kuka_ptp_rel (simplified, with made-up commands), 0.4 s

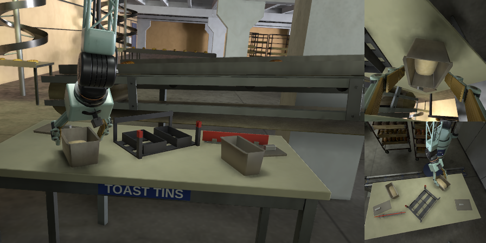R joints 31 45 141 -58 -45 -7, 637 -134 79, 57 36 -74, -52 85 1, 127. Torso joints 224. Base. Camera -323 -491 423, 96 1 -27, 3 -100 6

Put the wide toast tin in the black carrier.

PTP_REL {A1 -0.73, A2 1.60, A3 -0.62, A4 1.47, A5 -0.60, A6 -1.06}
